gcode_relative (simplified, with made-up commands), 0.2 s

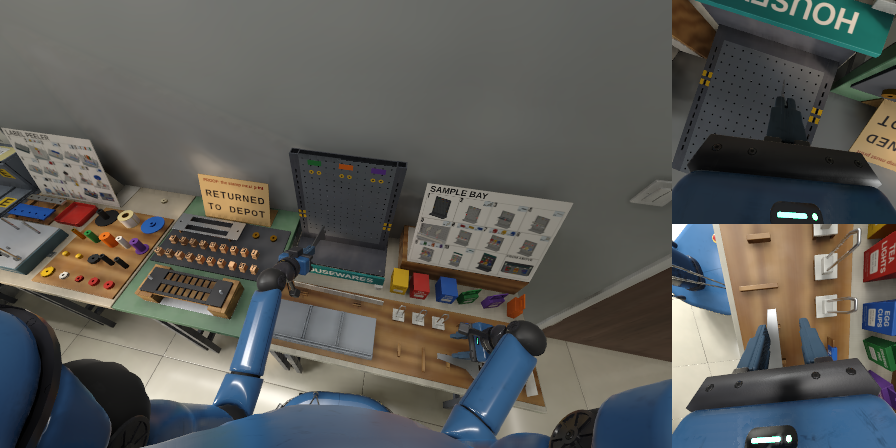R 329 -340 95, 12 32 -94, 99 -5 11, 43. L 577 132 178, 80 -31 -51, 26 95 -18, 2. Base. Camera 106 6 925, 62 5 -78, 8 -100 0

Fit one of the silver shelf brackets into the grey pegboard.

T1 G91 G1 X-19.3 Y-17.3 Z-15.4 A-1.9 B3.9 C-3.0 S42.5
T2 G91 G1 X19.0 Y36.7 Z-1.3 A4.0 B-4.0 C3.8 S0.0
